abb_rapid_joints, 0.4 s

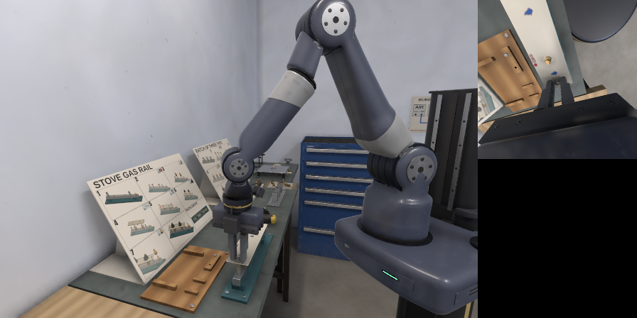R joints 14 40 101 0 38 -61, 447 -98 95, 1 0 -100, -72 69 0, 15. Torso joints 546. Base. Camera 631 390 438, -36 -91 -20, -93 37 -2
MoveAbsJ [14.3,39.8,101.4,0.2,38.4,-60.8], vmax, fine, tool0;
g_MoveTo 14.7;
Set_torso [546.0];
Set_base [0.0,0.0,0.0];

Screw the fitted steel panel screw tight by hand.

MoveAbsJ [14.2,39.8,101.3,-0.3,38.4,-111.5], vmax, fine, tool0;
Set_base [0.0,-0.2,0.0];
